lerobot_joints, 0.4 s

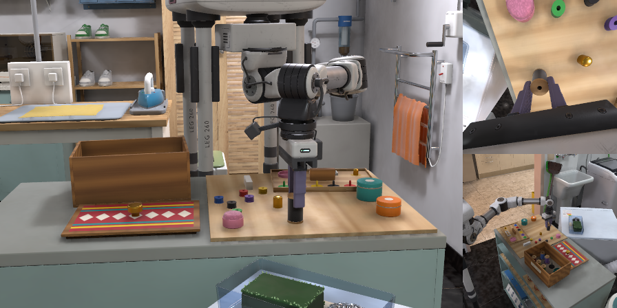R joints -21 98 91 67 82 93 51, 858 -140 55, 0 0 -100, -99 12 0, 29. Torso joints 560. Base. Camera 1835 -526 390, -94 25 -23, 26 97 -2
{"j1.pos": -21.2, "j2.pos": 98.3, "j3.pos": 90.6, "j4.pos": 67.2, "j5.pos": 81.7, "j6.pos": 92.6, "j7.pos": 50.9, "grip.pos": 26, "t1.pos": 560.3, "forward.pos": 0.0, "left.pos": 0.0, "turn_left.pos": 0.0}

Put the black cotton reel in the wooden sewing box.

{"j1.pos": -20.6, "j2.pos": 101.6, "j3.pos": 88.3, "j4.pos": 72.2, "j5.pos": 79.1, "j6.pos": 95.1, "j7.pos": 44.7, "grip.pos": 0, "t1.pos": 560.3, "forward.pos": -0.1, "left.pos": 0.0, "turn_left.pos": 0.0}
